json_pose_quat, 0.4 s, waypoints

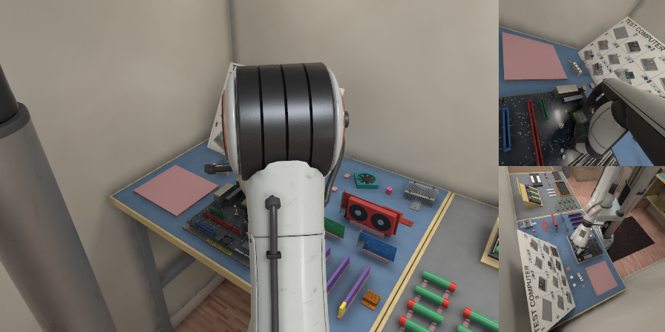R 407 526 23, -1 1 -100, 57 82 0, 18, tips 24 40 154, 24 94 156, 9 64 89, -14 61 80, -32 59 72. Base. Camera -50 -97 667, 49 67 -56, 79 -61 -4
{"arm": {"position": [0.407, 0.526, 0.023], "rotation": [0.005, -0.297, -0.955, -0.003], "gripper": 0.018, "thumb": [0.024, 0.040, 0.154], "index": [0.024, 0.094, 0.156], "middle": [0.009, 0.064, 0.089], "ring": [-0.014, 0.061, 0.080], "little": [-0.032, 0.059, 0.072]}, "base": [0.000, 0.000, 0.000]}

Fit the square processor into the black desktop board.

{"arm": {"position": [0.407, 0.526, 0.022], "rotation": [0.004, -0.297, -0.955, -0.001], "gripper": 0.016, "thumb": [0.024, 0.038, 0.154], "index": [0.024, 0.095, 0.155], "middle": [0.009, 0.064, 0.097], "ring": [-0.014, 0.058, 0.085], "little": [-0.030, 0.056, 0.078]}}
